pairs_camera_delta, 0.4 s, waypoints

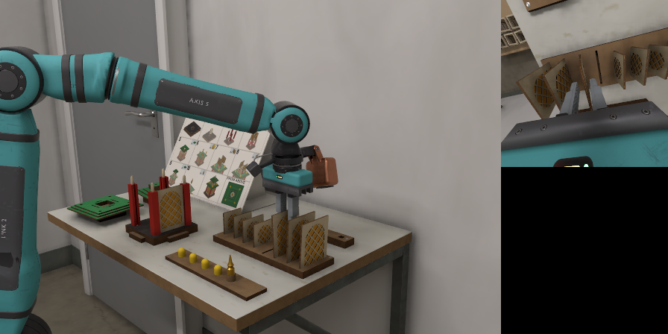R 83 120 1179, 2 97 25, -68 -17 72, 21. Camera 502, -2 -97 -25

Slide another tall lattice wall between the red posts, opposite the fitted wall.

position x=+0 y=+0 z=+0 rotation rx=-0.2 ry=+0.0 rz=-0.2 grip=-21
